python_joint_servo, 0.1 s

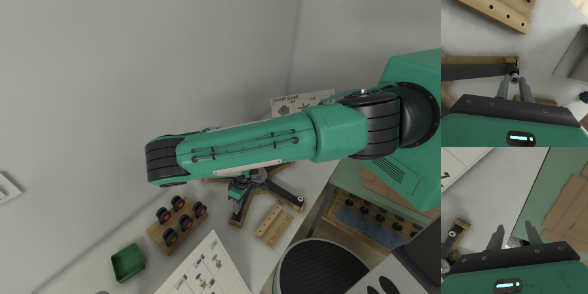R joints 73 47 -107 115 -115 69 101, 452 -207 167, 0 0 -100, -45 -89 1, 47. L joints 63 76 -116 120 54 -64 -79, 288 436 99, -16 18 -97, -66 71 24, 22. Torso joints 807. Base. Camera -168 610 852, 74 -19 -65, -30 -95 -5
right.servo_j([1.270, 0.828, -1.872, 2.014, -2.004, 1.208, 1.771])
right.gripper.move(0.047)
left.servo_j([1.095, 1.324, -2.033, 2.095, 0.939, -1.124, -1.373])
left.gripper.move(0.022)
torso.move(0.807)
base.move(0.000, 0.000, 0.000)

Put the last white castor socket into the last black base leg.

left.servo_j([1.087, 1.317, -2.035, 2.089, 0.932, -1.117, -1.367])
left.gripper.move(0.000)
